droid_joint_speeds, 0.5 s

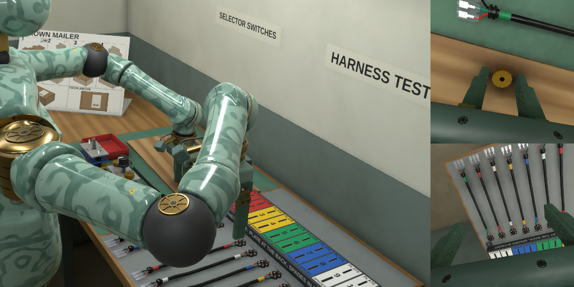R joints 102 72 -80 124 145 -127 98, 380 -322 233, 0 0 -100, 0 100 0, 110. L joints 95 26 -111 78 116 -81 78, 543 162 26, -1 0 -100, -5 100 0, 36. Torso joints 333. Base. Camera -77 -1044 764, 47 78 -41, 87 -49 6

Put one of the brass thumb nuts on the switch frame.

[0.00, 0.00, 0.00, 0.00, 0.00, 0.00, 0.00, 0.00, 0.09, 0.05, 0.00, 0.10, 0.07, -0.07, 0.07, 0.84, 0.000, 0.000, 0.000, 0.000]
